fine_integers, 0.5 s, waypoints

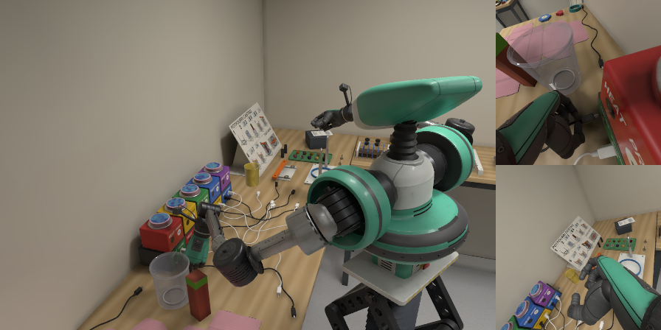R 552 -243 361, 51 72 -47, 76 -63 -16, 16, tips 17 25 107, 17 69 108, 7 44 74, -10 40 66, -21 39 60. L 519 388 15, 41 2 -91, 63 -73 27, 0, tips 16 -37 106, 19 -52 108, 7 -46 62, -10 -43 56, -22 -42 51. Base. Camera -451 842 895, 72 -54 -43, -62 -79 -4
55170,-24260,36116,-21293,-8669,-11586,1599,1745,2526,10662,1724,6854,10776,658,4395,7432,-994,4017,6614,-2142,3925,5990,51943,38801,1458,27389,10890,6043,0,1596,-3741,10643,1900,-5247,10826,658,-4558,6208,-975,-4260,5557,-2199,-4209,5075,0,0,0

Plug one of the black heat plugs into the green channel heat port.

55171,-24260,36118,-21297,-8676,-11589,1607,1737,2509,10662,1726,6859,10773,658,4396,7442,-994,4016,6623,-2119,3929,5997,52522,38205,2166,27390,10889,6043,0,1826,-4511,10253,2001,-4604,10401,658,-4517,6255,-1014,-4233,5590,-2136,-4129,5145,18,5,-1
